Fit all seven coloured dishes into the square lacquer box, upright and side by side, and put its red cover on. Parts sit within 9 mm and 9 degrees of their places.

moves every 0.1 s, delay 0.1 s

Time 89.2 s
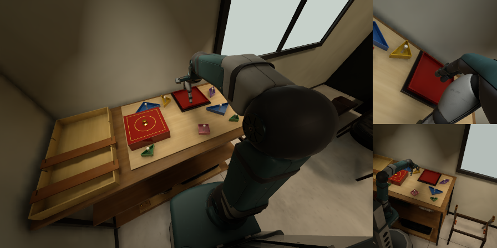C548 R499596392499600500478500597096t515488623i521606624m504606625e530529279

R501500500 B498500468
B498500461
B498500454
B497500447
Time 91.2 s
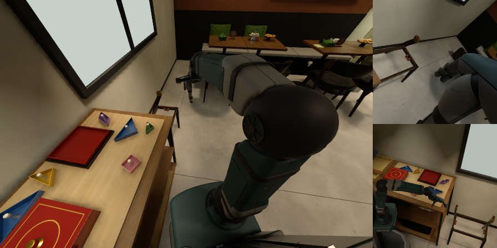C548 R499596392499600500478500598096t515488623i521606624m504606625e530529279

B495500428
B496500433
R500500500 B497500439
B497500446
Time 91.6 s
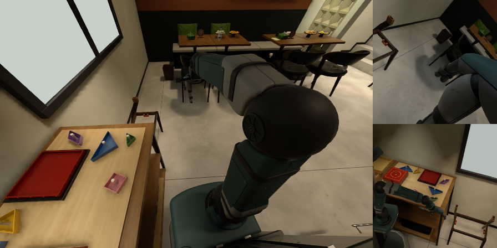C548 R499596392499600500478500598096t515488623i521606624m504606625e530529280

B497500452
B497500459
R500500500 B498500466
B498500474
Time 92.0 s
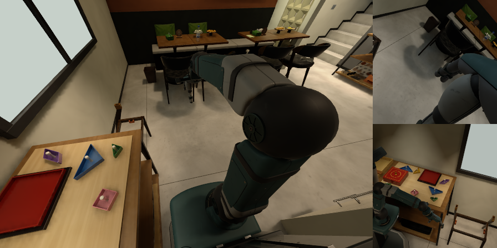C548 R499596392499600500478500598096t515488623i521606624m504606625e530529279

B499500481
R500500500 B499500489
R499500500 B502500496
B512500500
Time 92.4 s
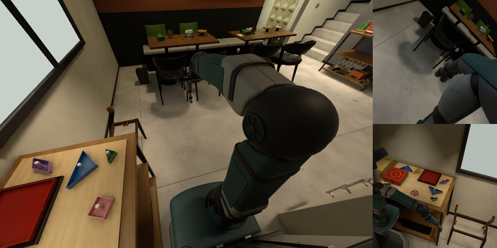C548 R499596392499600500478500597096t515488623i521606624m504606625e530529280

B527500501
B541500502
B552500503
B559500503
